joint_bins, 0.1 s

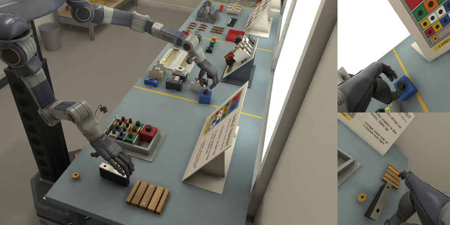R joints -15 16 38 107 -2 -83 -22, 480 -313 98, -1 -9 -100, 100 -10 0, 96, tips 15 -36 106, 21 130 107, 4 130 108, -12 131 105, -31 124 85. L joints 42 71 -83 50 64 -46 12, 688 339 99, 0 -1 -100, -100 -2 0, 32, tips 15 -24 124, 23 -70 126, 7 -70 125, -10 -41 66, -22 -39 59. Torso joints 638. Base. Camera 877 -953 960, -22 74 -63, 95 32 5

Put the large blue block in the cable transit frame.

128 128 128 128 128 128 128 255 128 128 128 128 128 128 128 128 128 128 128 128 128 128 128 126 126 127 126 124 131 129 58 128 127 128 128 129 128 128 128 128 128 128 128 128 128 128 128 128 128 128
